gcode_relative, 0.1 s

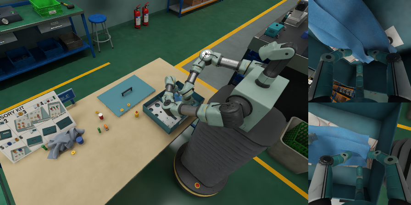R 365 -22 69, 0 -41 -91, -95 28 -12, 44, tips 0 -30 147, 26 15 147, -26 15 147. L 534 -53 36, 0 -41 -91, 25 88 -40, 44, tips 0 31 146, 26 -15 146, -26 -15 146. Base. Camera 18 794 1062, 42 -48 -77, -70 -71 5

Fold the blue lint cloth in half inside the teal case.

T1 G91 G1 X0.0 Y0.0 Z0.0 A0.0 B0.0 C0.0 S44.8
T2 G91 G1 X0.7 Y-2.4 Z-0.1 A0.0 B0.0 C0.0 S44.7
